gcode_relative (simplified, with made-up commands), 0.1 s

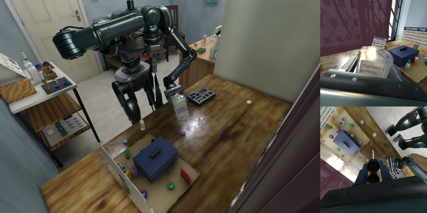R 377 -207 407, -1 -1 -100, -84 54 0, 31. L 444 -86 157, 84 -53 -10, -54 -80 -24, 75. Base. Camera 854 -678 744, -53 55 -65, 75 66 -5

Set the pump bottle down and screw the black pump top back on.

T1 G91 G1 X5.8 Y16.6 Z0.3 A0.0 B0.0 C0.0 S25.6
T2 G91 G1 X-6.3 Y-7.2 Z1.3 A-4.2 B1.0 C-2.3 S70.3
